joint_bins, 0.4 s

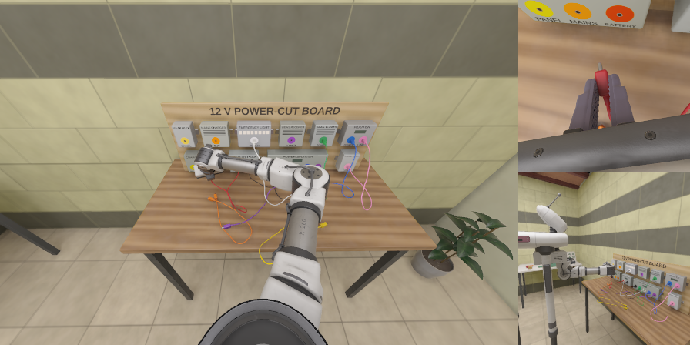R joints 23 90 -95 94 62 -62 56, 852 267 899, 52 23 -82, 40 -92 0, 13. Torso joints 636. Base. Camera 255 5 1437, 76 4 -65, 6 -100 0

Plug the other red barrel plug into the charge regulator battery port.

107 121 125 103 107 108 178 1 128 128 128 128
